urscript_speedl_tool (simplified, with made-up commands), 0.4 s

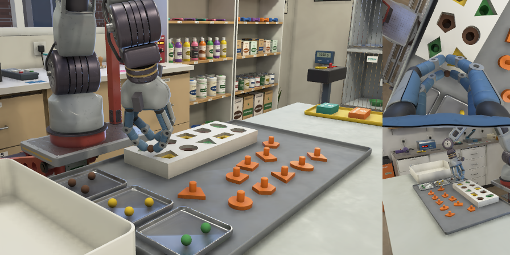R -79 241 760, 7 94 33, 97 0 -22, 0, tips 18 -8 146, 18 6 145, -18 14 146, -18 -12 146. Base. Camera 318, 0 27 96, 100 -1 0

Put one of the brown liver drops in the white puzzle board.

speedl(in_tool([0.156, 0.121, 0.068, 0.00, 0.00, 0.00]), a=5)
rq_move(255)
set_thumb([0.000, 0.000, 0.000])
set_index([0.000, 0.000, 0.000])
set_middle([0.000, 0.000, 0.000])
set_ring([0.000, 0.000, 0.000])
set_base([0.000, 0.000, 0.000])
